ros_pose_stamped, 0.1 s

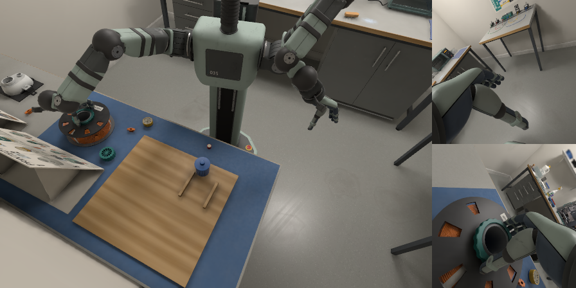R 375 -532 904, 0 0 -100, -99 -12 0, 81, tips 12 -10 103, 17 85 105, 2 84 105, -11 78 102. L 330 378 1041, 25 16 -96, 54 -84 0, 81, tips 13 10 103, 18 -89 104, 3 -89 105, -11 -90 102. Base. Camera 900 116 1631, -57 -10 -82, -20 98 2
right_pose: {position: {x: 0.3751, y: -0.5324, z: 0.9043}, orientation: {x: -0.748, y: 0.664, z: -0.001, w: 0.001}}
right_gripper: {position: 0.0806}
right_thumb: {thumb_x: 0.0118, thumb_y: -0.0104, thumb_z: 0.1032}
right_index: {index_x: 0.0174, index_y: 0.0854, index_z: 0.1049}
right_middle: {middle_x: 0.0024, middle_y: 0.0839, middle_z: 0.1051}
right_ring: {ring_x: -0.0108, ring_y: 0.0776, ring_z: 0.1020}
left_pose: {position: {x: 0.3303, y: 0.3779, z: 1.0412}, orientation: {x: -0.949, y: -0.278, z: -0.143, w: 0.043}}
left_gripper: {position: 0.0806}
left_thumb: {thumb_x: 0.0126, thumb_y: 0.0103, thumb_z: 0.1033}
left_index: {index_x: 0.0178, index_y: -0.0890, index_z: 0.1043}
left_middle: {middle_x: 0.0033, middle_y: -0.0895, middle_z: 0.1053}
left_ring: {ring_x: -0.0106, ring_y: -0.0901, ring_z: 0.1021}
base: {forward: 0.0000, left: 0.0000, turn_left: 0.000}

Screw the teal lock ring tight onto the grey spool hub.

right_pose: {position: {x: 0.3748, y: -0.5324, z: 0.9052}, orientation: {x: -0.748, y: 0.663, z: 0.000, w: -0.001}}
right_thumb: {thumb_x: 0.0118, thumb_y: -0.0114, thumb_z: 0.1032}
right_index: {index_x: 0.0174, index_y: 0.0855, index_z: 0.1057}
right_middle: {middle_x: 0.0027, middle_y: 0.0834, middle_z: 0.1052}
right_ring: {ring_x: -0.0108, ring_y: 0.0790, ring_z: 0.1019}
left_pose: {position: {x: 0.3302, y: 0.3779, z: 1.0411}, orientation: {x: -0.949, y: -0.278, z: -0.143, w: 0.043}}
base: {forward: 0.0000, left: 0.0002, turn_left: 0.000}
